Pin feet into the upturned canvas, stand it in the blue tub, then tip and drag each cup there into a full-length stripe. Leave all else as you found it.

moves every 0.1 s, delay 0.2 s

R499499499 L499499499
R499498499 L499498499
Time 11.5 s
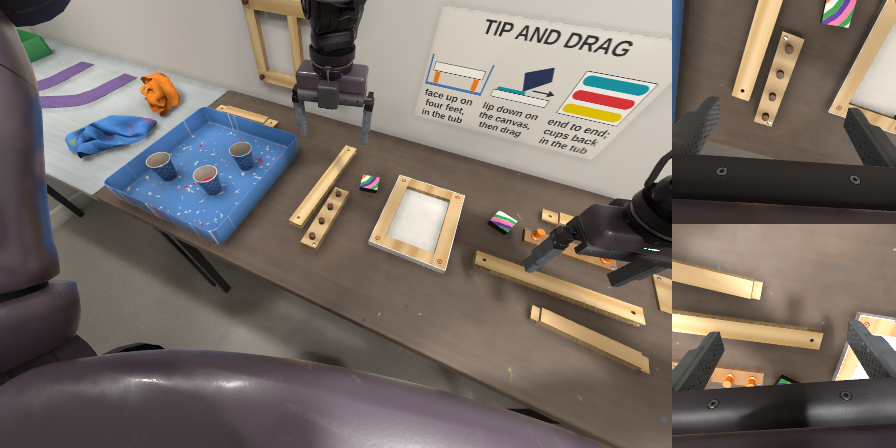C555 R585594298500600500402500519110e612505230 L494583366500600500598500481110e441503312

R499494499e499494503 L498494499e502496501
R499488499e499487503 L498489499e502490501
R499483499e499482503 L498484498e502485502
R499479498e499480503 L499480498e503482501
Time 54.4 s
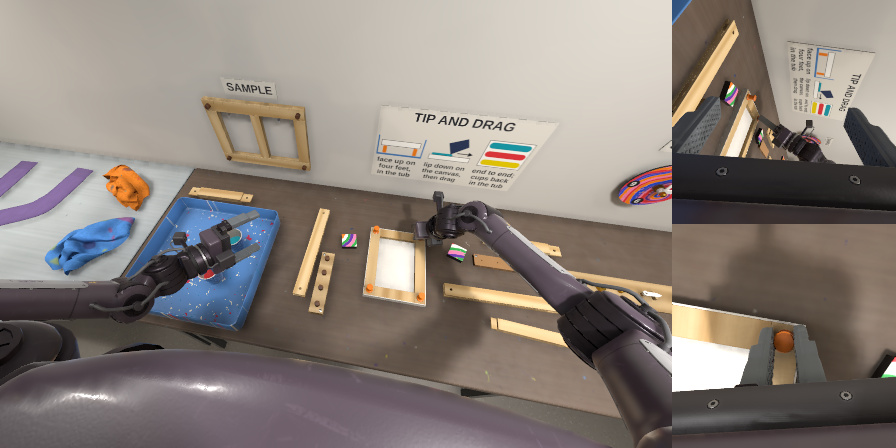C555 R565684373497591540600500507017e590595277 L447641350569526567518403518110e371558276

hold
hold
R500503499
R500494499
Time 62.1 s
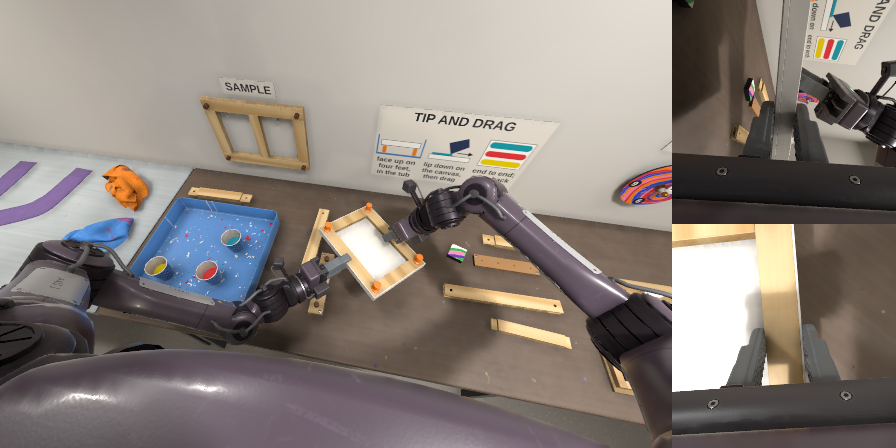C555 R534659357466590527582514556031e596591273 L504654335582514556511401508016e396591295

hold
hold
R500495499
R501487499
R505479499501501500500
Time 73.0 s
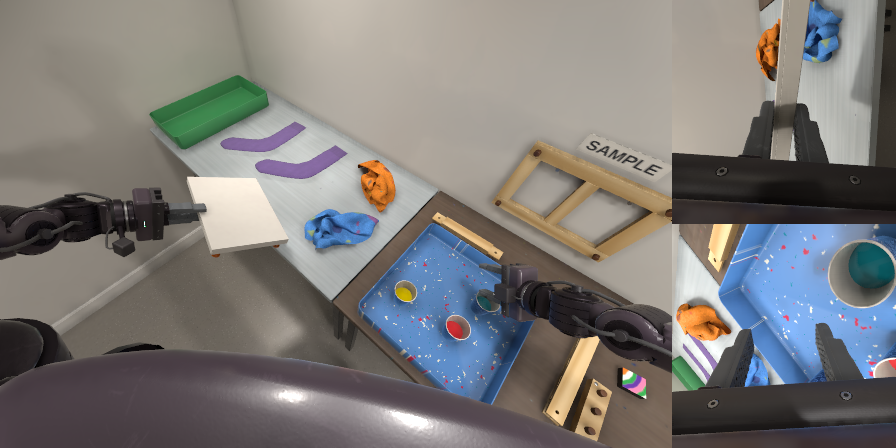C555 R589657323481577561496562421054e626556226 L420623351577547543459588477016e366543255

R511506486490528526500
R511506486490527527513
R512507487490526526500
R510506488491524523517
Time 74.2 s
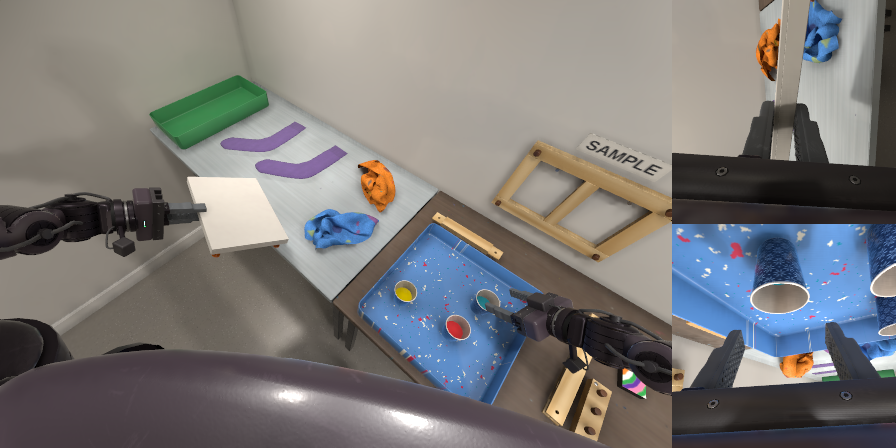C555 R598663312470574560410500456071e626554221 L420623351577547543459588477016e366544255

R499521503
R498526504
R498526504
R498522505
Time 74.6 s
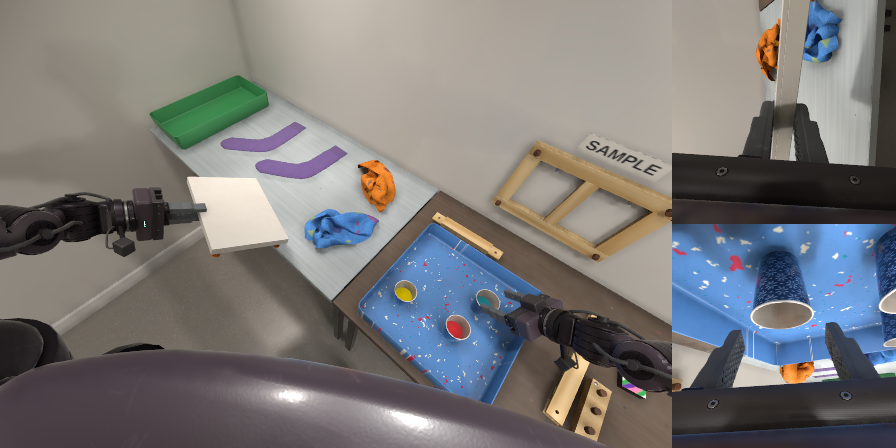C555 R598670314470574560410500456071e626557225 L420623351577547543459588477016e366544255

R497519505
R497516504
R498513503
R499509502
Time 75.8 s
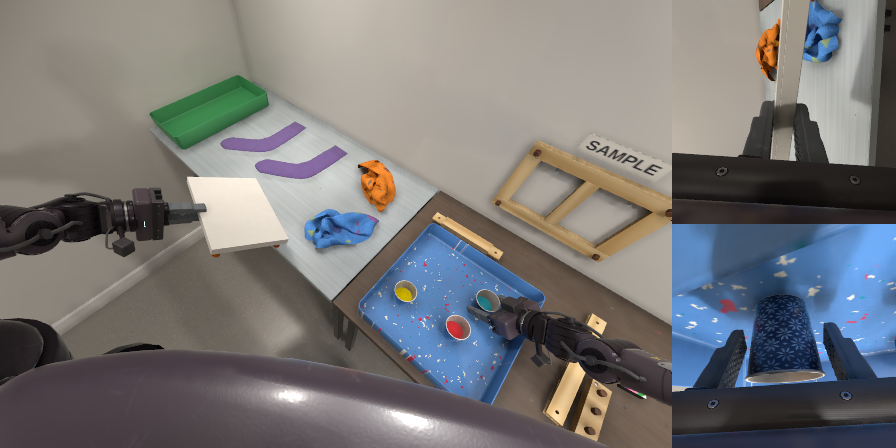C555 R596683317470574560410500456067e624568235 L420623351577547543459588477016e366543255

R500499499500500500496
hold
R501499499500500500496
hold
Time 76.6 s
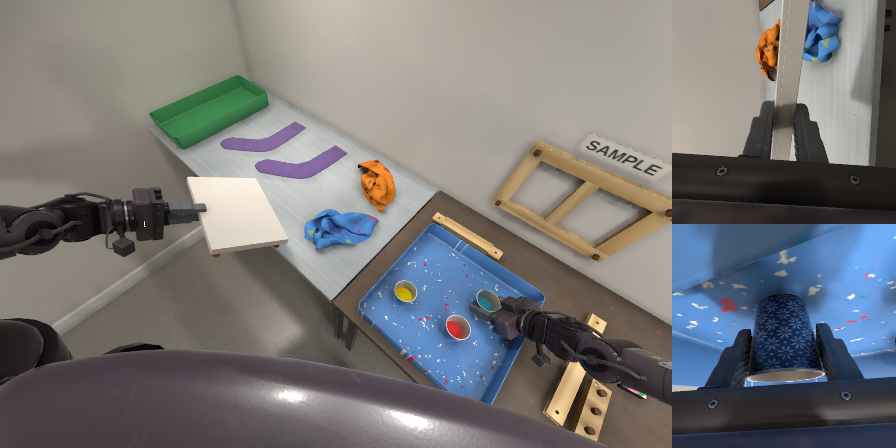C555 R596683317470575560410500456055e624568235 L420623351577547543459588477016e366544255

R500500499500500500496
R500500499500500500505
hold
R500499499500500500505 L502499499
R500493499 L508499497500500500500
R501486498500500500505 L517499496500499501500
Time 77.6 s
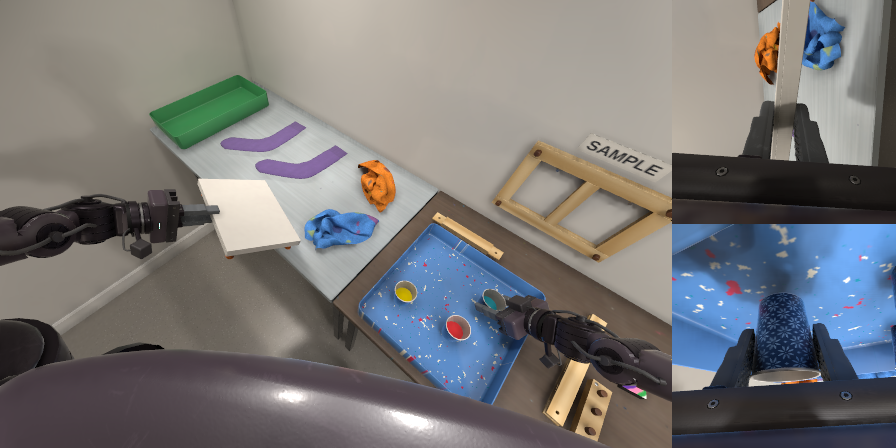C555 R598677315471575560410500456049e625564231 L430623349575549544458587475016e367543254

R530481473 L552500491498497502500
R529483473 L552500491498498503500
R522488479 L551500491498498503500
R514492486 L550501491498497502500
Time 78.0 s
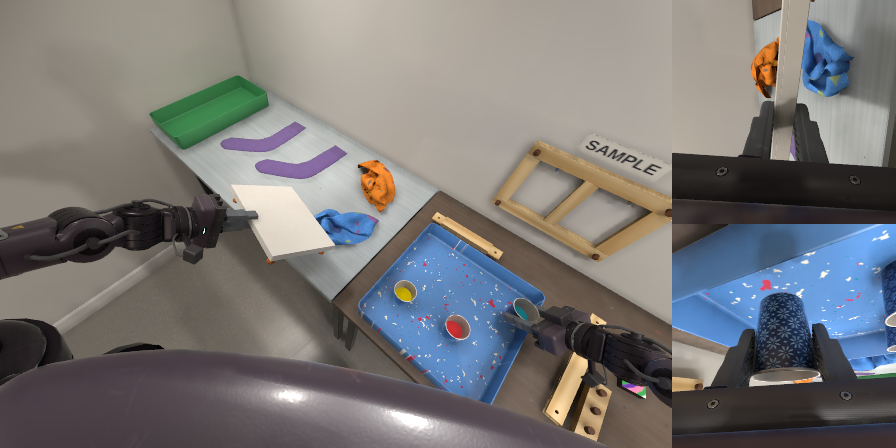C555 R609667305470574560410500456048e626554220 L452624346571554546455584470016e366545259

R507496493 L550501491498497502500
R502498497 L551501491498498502500
L551501491498498502500
L550500491498497502500e523520547
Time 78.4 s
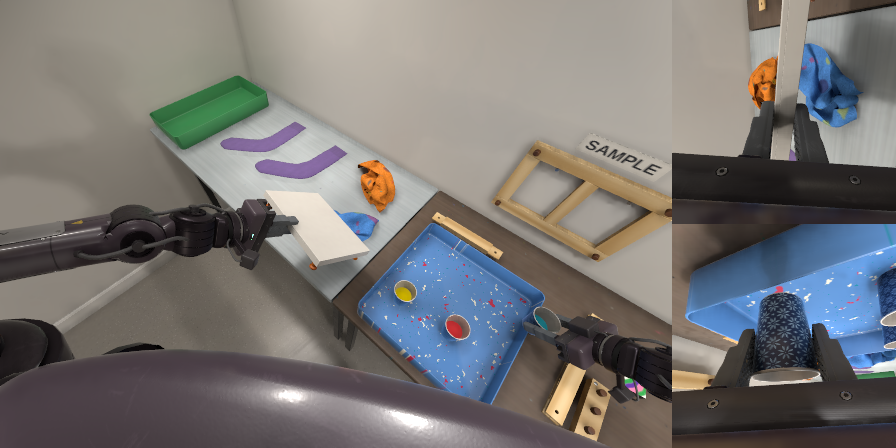C555 R615664300470574560410500456048e625550215 L475625342566559547453581465016e368552272

L551499491498497502500
L551500490498498503500
L550501490498498503500
L550500491498497502500
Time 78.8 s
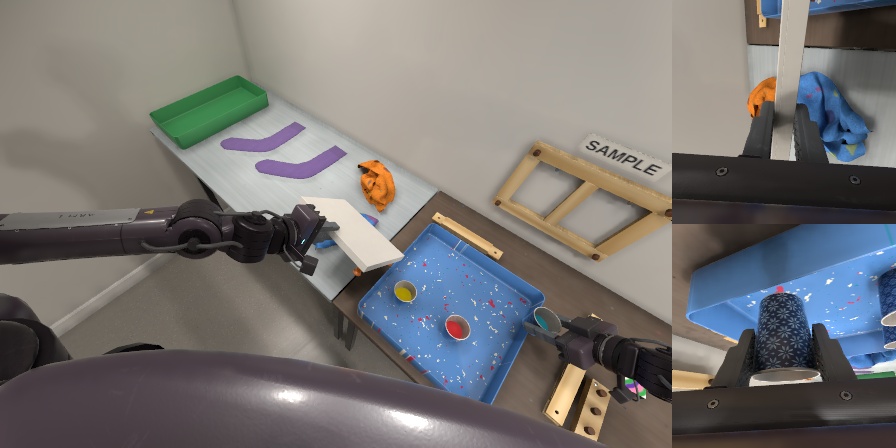C555 R615665300470574560410500456048e625549215 L497626339561564547451577460016e378561292

L551500491498497502500e557515543
L551500490498498502500
L551500490498498502500
L550500490498497502500
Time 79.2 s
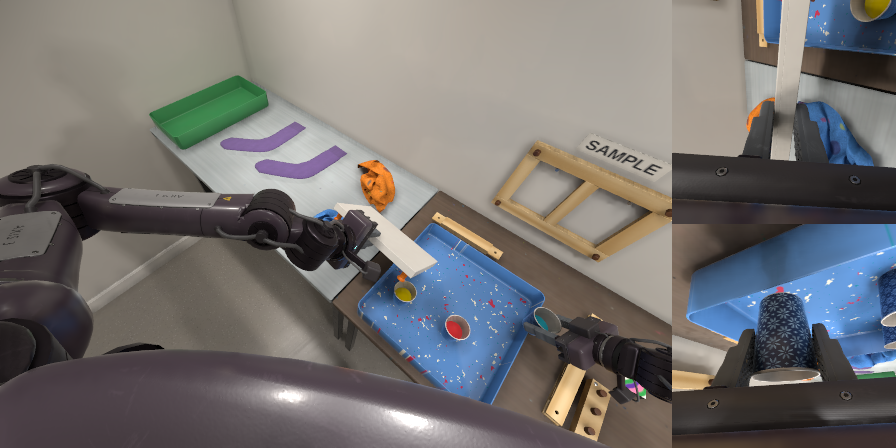C555 R615665300470574560410500456048e624549215 L520627335556568548449573455016e400570312

L550499490498497502500e569513513
L550500489498498502500e568510506
L551500489498498502500e567508499
L549500490498497502500e563504495
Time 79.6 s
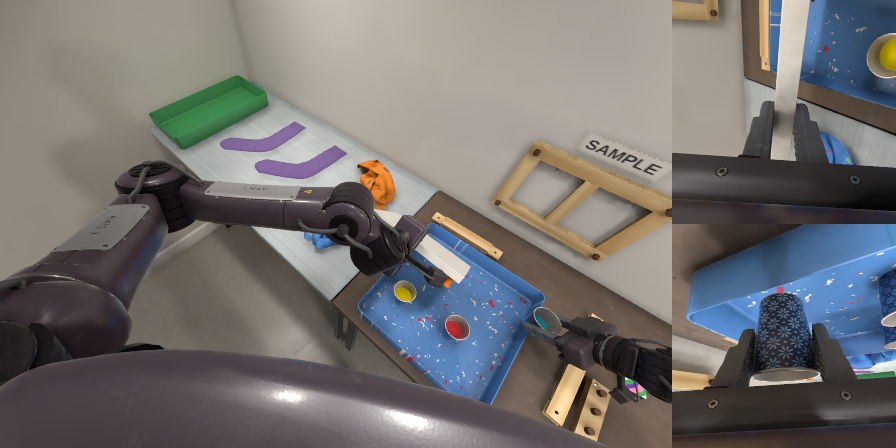C555 R614664299470574560410500456048e624549215 L542627331551572548448569450016e428576321

L547501494498498502500
L543504499498498502500
L535509507
L527513514
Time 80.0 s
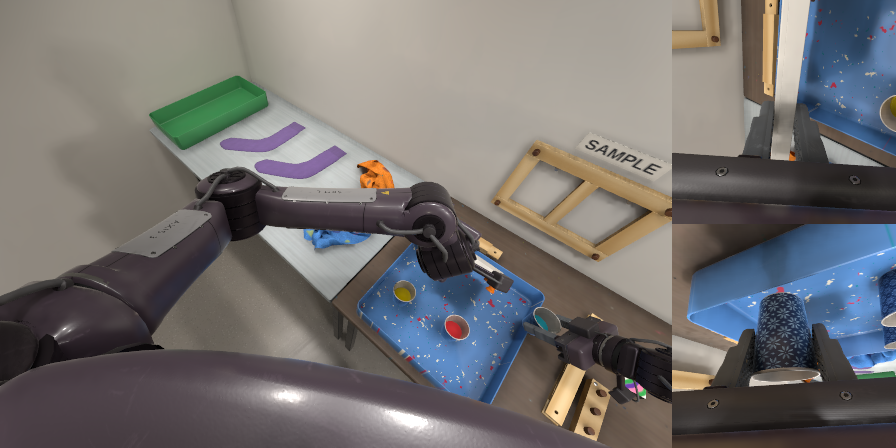C555 R614665300470574560410500456048e624549215 L564629329545576547447565446016e455579320

L517511515
L509507511
hold
L499499500
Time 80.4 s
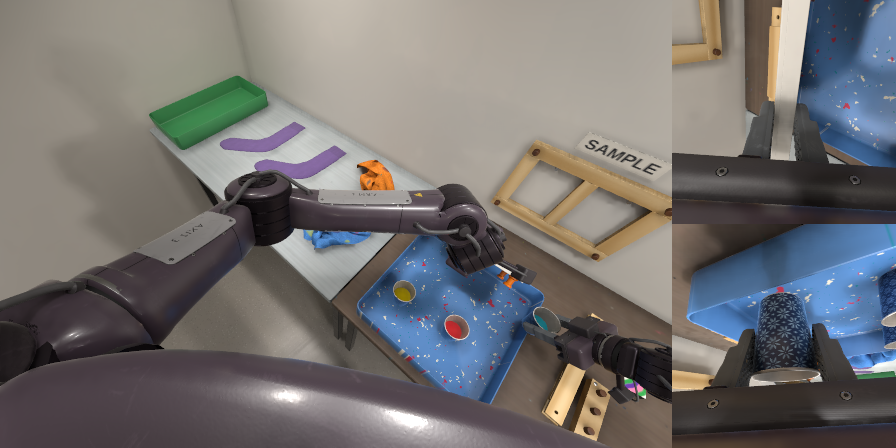C555 R614665300470574560410500456048e623549215 L575634334544577546447564444016e466577317

hold
hold
hold
hold
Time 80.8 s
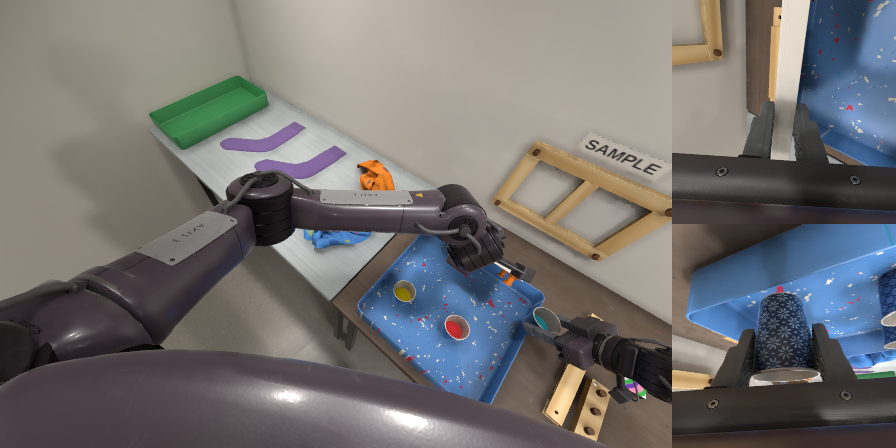C555 R614664300470574560410500456048e624549215 L576635335545576546447564445016e467577317

R498499500 L497499500
hold
hold
hold
hold
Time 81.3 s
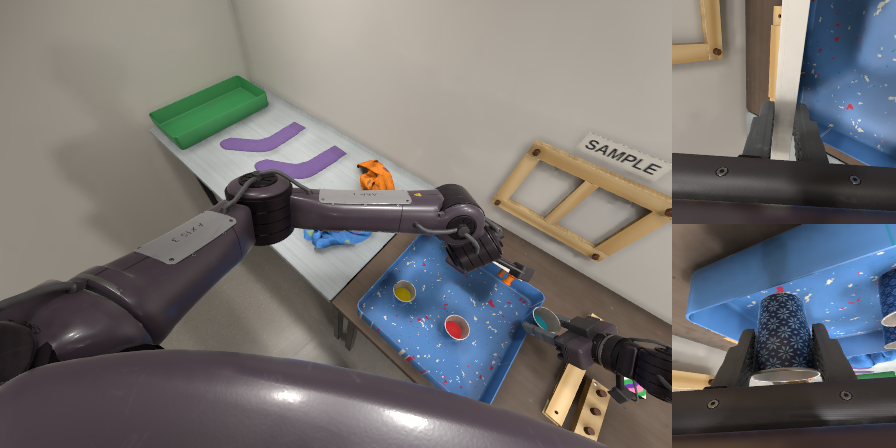C555 R614665300470574560410500456048e624549215 L575635335545576546447564445016e467577317

L499508499
L499520499
L498530498
L498534498500500500500
L498528499
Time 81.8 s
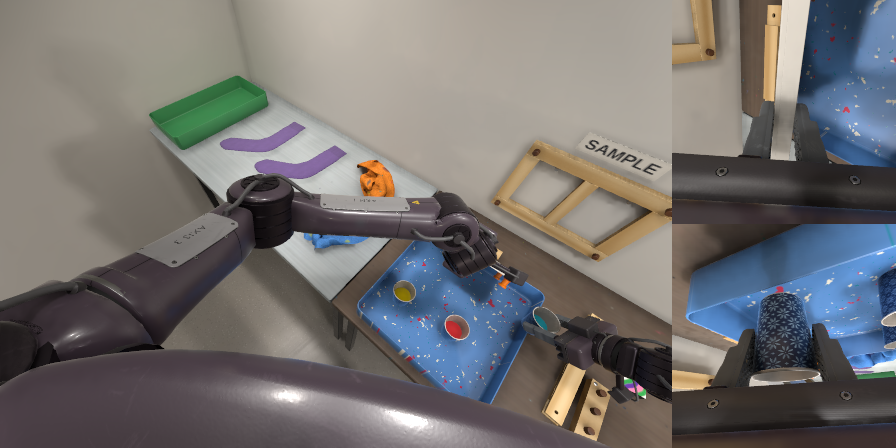C555 R614665300470574560410500456048e624549215 L575641335545576547447564445016e467578316

L499519499
L498511498
L498506499500500500539
L498502499
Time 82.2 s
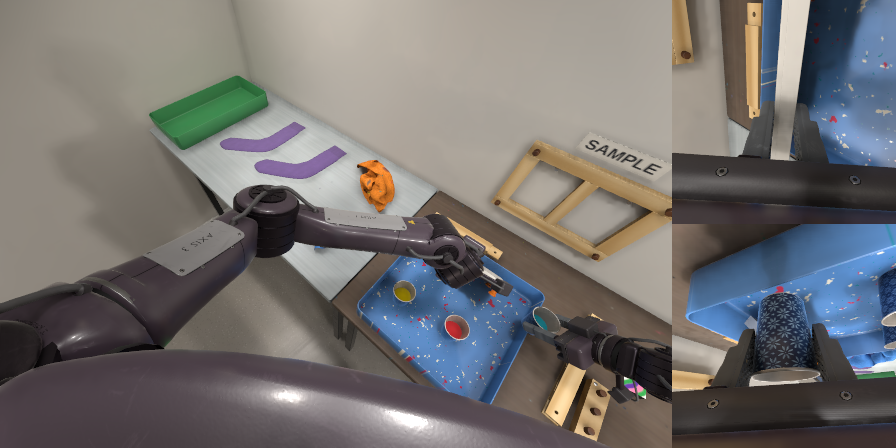C555 R614665300470574560410500456048e624549215 L575653335544577546447564445016e468581314

hold
hold
hold
hold
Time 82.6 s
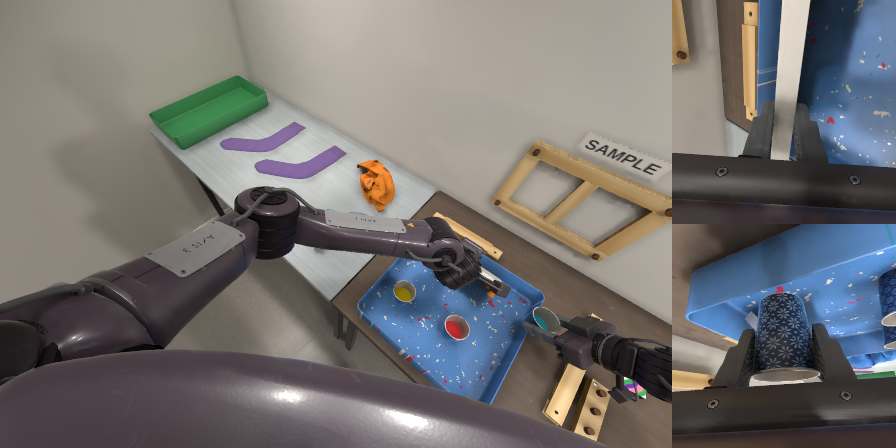C555 R614665300470574560410500456048e624549215 L575654335544577546447564445019e468582314

hold
hold
L498501499
L496506496
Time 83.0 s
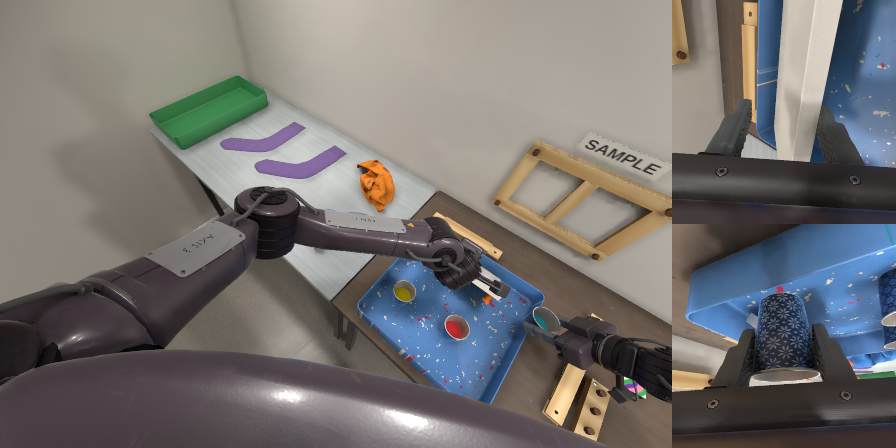C555 R614665300470574560410500456048e624549215 L575654335544577546447564445055e468582314

L492512492e500502499
L489520489
L487528487
L487532487
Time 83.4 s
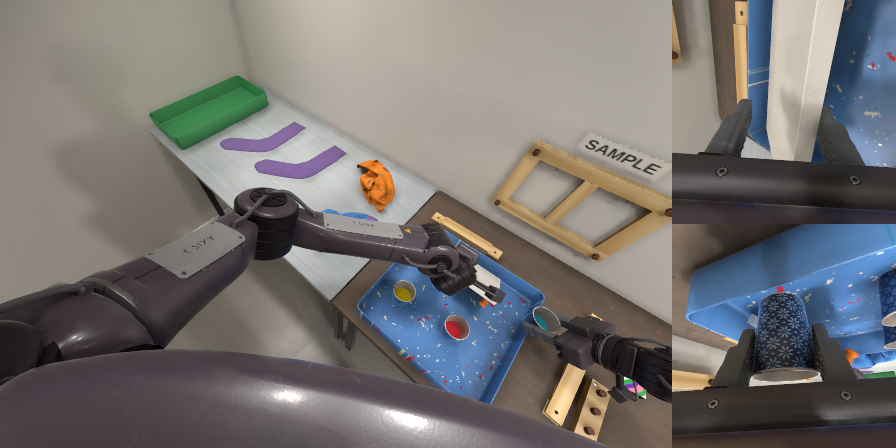C555 R614665300470574560410500456048e624549215 L573658333544577546447564445056e467583314

L489533489
L491532491
R499499500500499499500 L493529492
R498499503500494495500 L494521494
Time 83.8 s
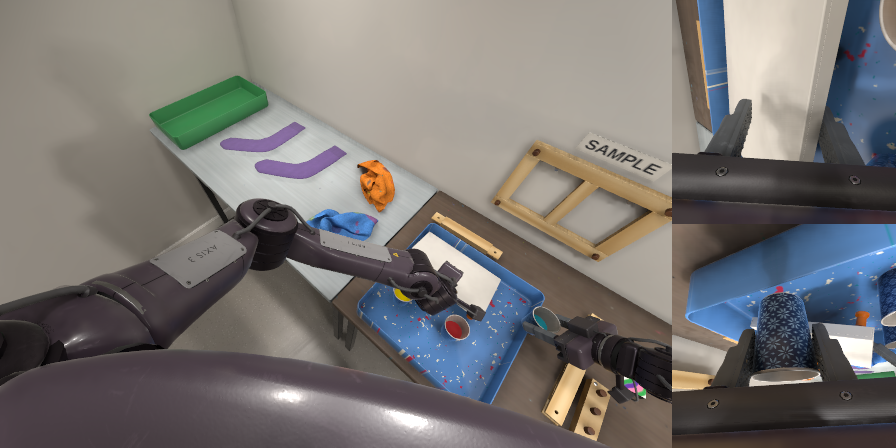C555 R614665300470574560410500456048e624549215 L569673328544577546447564445056e466587312

R498499508501488490500 L494511495
R497500515501480483500 L492500493
R497501521502473478500 L489492490e495496505
R497501524502469476500 L488482488
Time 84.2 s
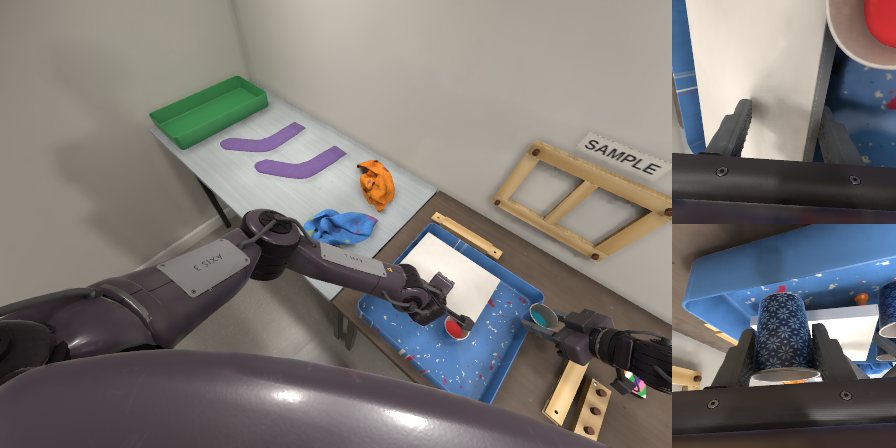C555 R614665303471577557417509445048e624550216 L566681326544577546447564445056e466591309

R497500524502467476500 L487473487
R498500523501466477500 L487465487
R498500523501465478500 L486461489500499500500
R498500523500464479500e499511532 L478466497498495498500
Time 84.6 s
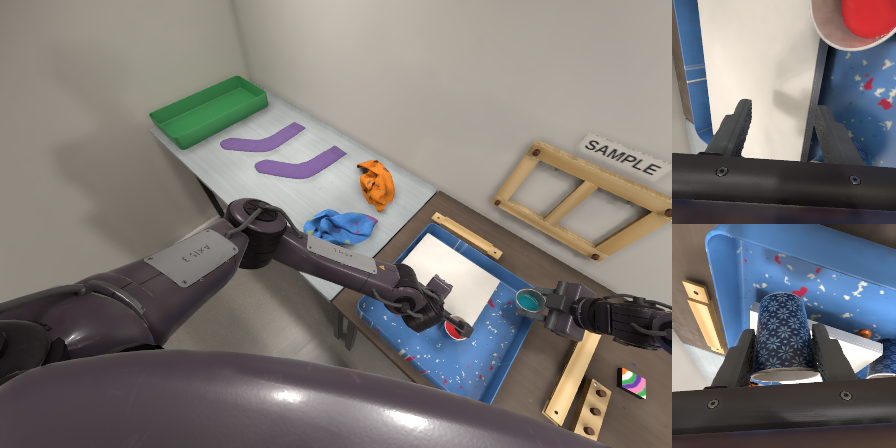C555 R613666313475585546460534415048e625555223 L561672320544577546447564445055e461588313

R498500524500464480500e498508536 L469475505495492495503
R497500524500463482500e496507538 L458485511493489492500e454497507
R497500523499463483500e494506539 L450492514492486491504e448494505
R497500523498463484500 L447495515491485490500e445492500
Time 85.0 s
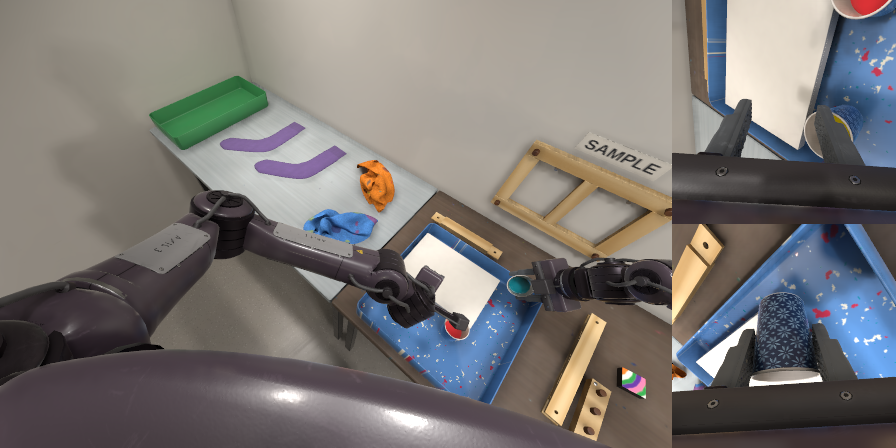C555 R613666324480592534521538410048e624559236 L551659320544577546455564437055e448587317

R498500522498465486500 L447496514491486490500e444491495
R499499516498472489500 L447495514491486491500e445489491
R499499510499481493500 L448495514491486491503e447488487
R499499504500490497500 L449495514491485490500e448487482
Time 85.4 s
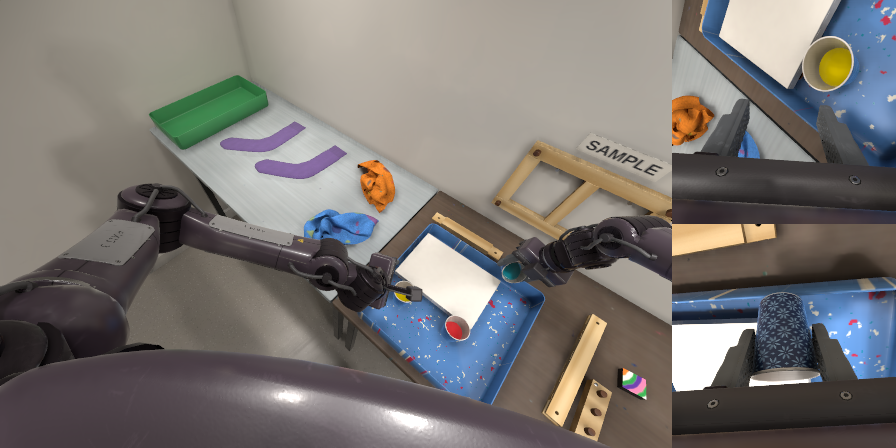C555 R613667334486597522571525435048e622561252 L528657327545577545480559421059e424584316

R499499500500497499500 L448496514491485490500e450485478
L448495514491486491500e454483475
L448496514491486491503e457482472
R499499499 L447496514491486490500e461480470
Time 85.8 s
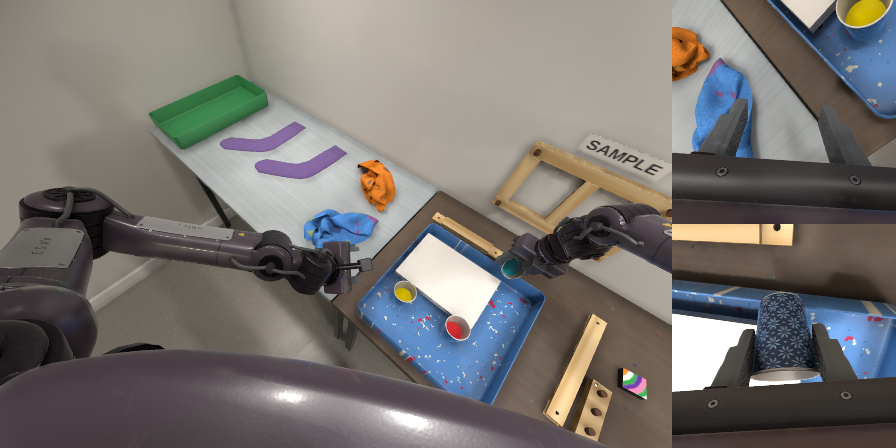C555 R613667336488597519580521444048e620560257 L506655334546576545506548412062e400577309

L447496514491486490500
L447495515491486491500
L448496515491485491503
L448496514491485491500
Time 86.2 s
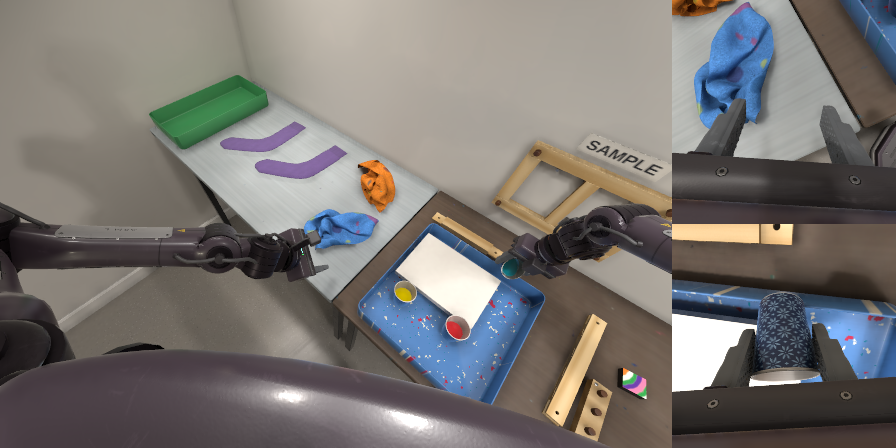C555 R613667336488597519580521444048e620560257 L483653340548576544532532411065e383569295

L448496514491486491500
L448495514491486491500
L450495514491486491500
L459496512493489492500
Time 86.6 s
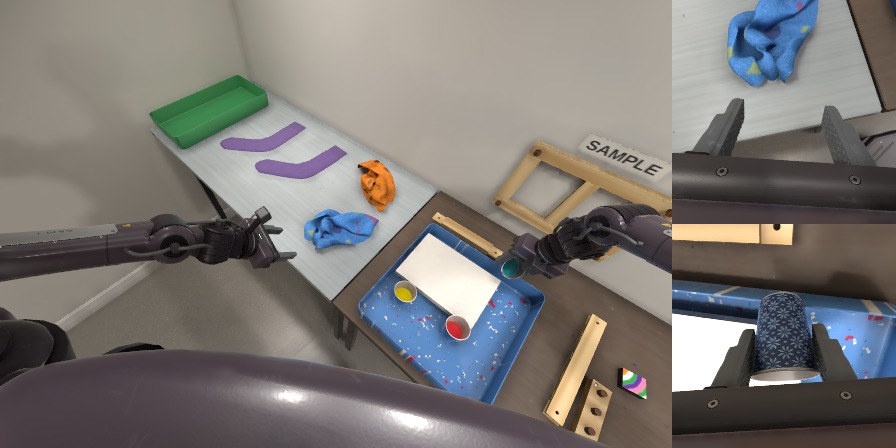C555 R613667336488597519580521444048e620560258 L461651347549575544554514417068e373560282

L471498508496492495503
L485499503498495498500
L496499500
L500499499500500500500
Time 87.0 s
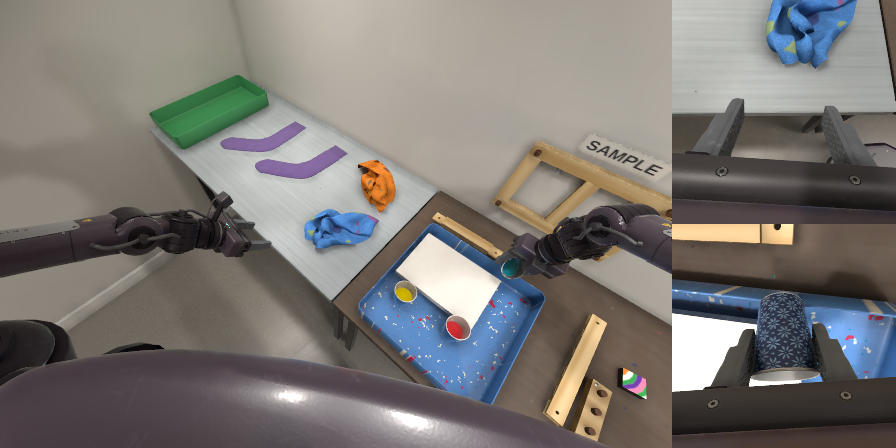C555 R613667336488597519580521444048e621560258 L445650352549575545567501426068e370554274

hold
hold
hold
hold
